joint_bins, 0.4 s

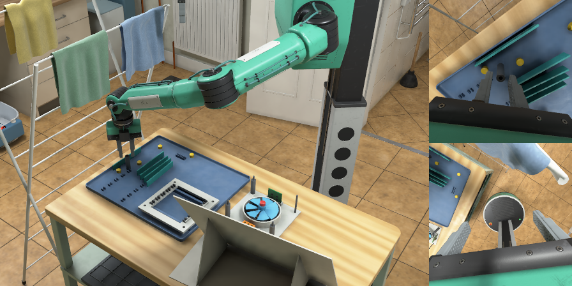R joints 108 25 -86 105 -71 97 -98, 500 -39 1297, 0 0 -100, 0 -100 0, 110. L joints 80 35 -103 68 89 -69 -50, 703 289 932, 0 0 -100, -99 -11 0, 28. Torso joints 781. Base. Camera 503 1781 2018, -5 -82 -58, -100 6 1

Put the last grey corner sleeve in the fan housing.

128 128 128 128 128 128 128 255 122 125 128 123 126 133 126 64 128 128 128 128
